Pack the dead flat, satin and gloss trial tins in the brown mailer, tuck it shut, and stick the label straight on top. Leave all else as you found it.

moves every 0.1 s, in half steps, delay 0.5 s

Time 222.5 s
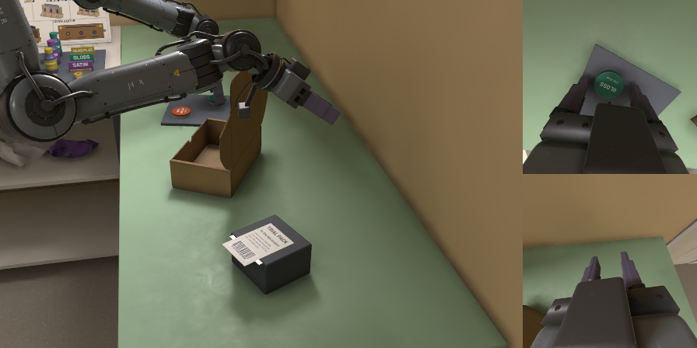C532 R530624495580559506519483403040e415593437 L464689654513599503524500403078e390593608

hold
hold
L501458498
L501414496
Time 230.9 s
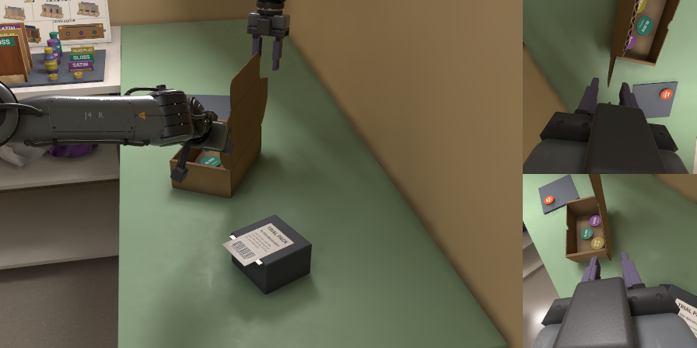C532 R475651512523566572595500470040e404586416 L500640592495598483405500530040e440537619

R505518521 L499528494
L500510497
hold
hold
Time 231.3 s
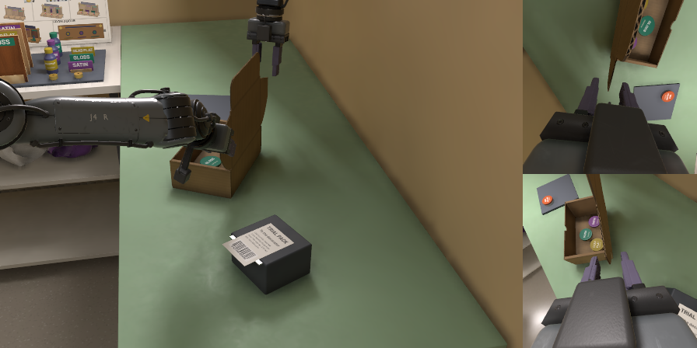C532 R476654516523566572595500470040e405587420 L500645591495598483405500530040e440540616

hold
hold
R504500498501508498500 L494500501501484498500
R508500496500518497500 L489500502500468497500
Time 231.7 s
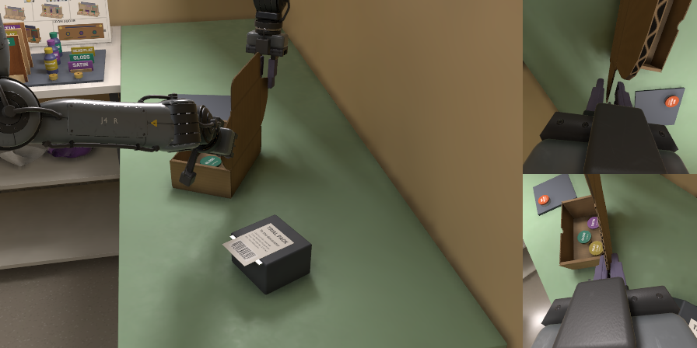C532 R477659520523566572595500470007e407590425 L499651590495598483405500530016e441544612

R506500499500522497500 L483500503500464497500
R507500497501522496500 L486500500497464498500
R510500497501522496500 L487500498497464498500
R510502497501522496500 L487500498497462498500
